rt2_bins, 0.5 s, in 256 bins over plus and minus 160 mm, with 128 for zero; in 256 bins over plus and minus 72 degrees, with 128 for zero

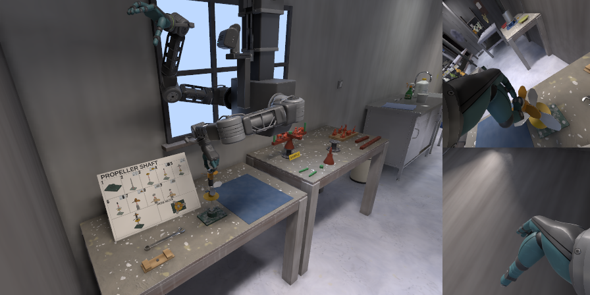R 566 4 936, 70 42 -58, 56 18 81, 96, tips 15 -12 123, 21 106 124, 4 106 125, -13 107 122. L 312 -22 278, -1 -1 -100, 3 -100 1, 5, tips 18 -32 107, 18 -60 108, 6 -45 63, -11 -43 56. Base. Camera 920 897 851, -55 -75 -37, -80 60 -3

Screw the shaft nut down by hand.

0 128 128 128 128 128 128 0 128 128 128 128 128 128 128 128 128 128 128 128 127 128 129 128 128 128 255 127 131 129 128 125 129 128 128 128 128 128 128 128 128 128
